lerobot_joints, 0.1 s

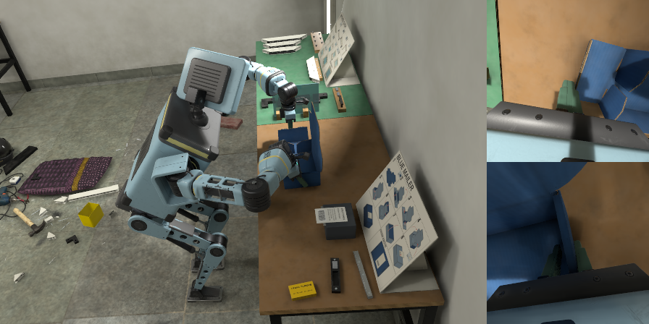R joints 135 32 -99 111 -112 78 -99, 577 -111 23, 45 1 -89, 3 -100 0, 25. L joints 149 43 -108 100 105 -84 57, 545 227 69, 1 0 -100, 5 -100 0, 0. Torso joints 234. Base. Camera 488 -1554 1326, -9 78 -63, 99 1 -12
{"right_j1.pos": 134.8, "right_j2.pos": 32.2, "right_j3.pos": -99.2, "right_j4.pos": 110.7, "right_j5.pos": -112.4, "right_j6.pos": 77.6, "right_j7.pos": -99.5, "right_grip.pos": 23, "left_j1.pos": 149.0, "left_j2.pos": 43.2, "left_j3.pos": -107.9, "left_j4.pos": 100.4, "left_j5.pos": 104.7, "left_j6.pos": -84.4, "left_j7.pos": 56.7, "left_grip.pos": 0, "t1.pos": 233.7, "forward.pos": 0.0, "left.pos": 0.0, "turn_left.pos": 0.0}

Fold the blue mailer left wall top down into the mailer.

{"right_j1.pos": 134.7, "right_j2.pos": 32.1, "right_j3.pos": -99.4, "right_j4.pos": 110.7, "right_j5.pos": -113.0, "right_j6.pos": 77.5, "right_j7.pos": -99.1, "right_grip.pos": 22, "left_j1.pos": 148.0, "left_j2.pos": 41.0, "left_j3.pos": -107.5, "left_j4.pos": 100.1, "left_j5.pos": 104.5, "left_j6.pos": -83.5, "left_j7.pos": 58.5, "left_grip.pos": 0, "t1.pos": 233.5, "forward.pos": -0.1, "left.pos": 0.0, "turn_left.pos": 0.0}
